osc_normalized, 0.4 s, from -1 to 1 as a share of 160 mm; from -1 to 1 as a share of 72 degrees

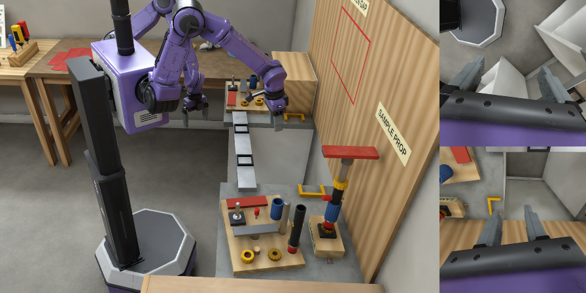R 441 -421 1074, 16 -5 -99, 34 94 0, 40. L 330 5 888, 0 0 -100, 100 5 0, 94. Base. Camera -328 -1254 1808, 43 68 -60, 85 -53 1

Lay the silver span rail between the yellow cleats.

[0.000, 0.000, 0.000, 0.000, 0.000, 0.000, 0.14, 0.000, 0.000, 0.000, 0.000, 0.000, 0.000, -1.00, 0.625, 0.000, 0.000]
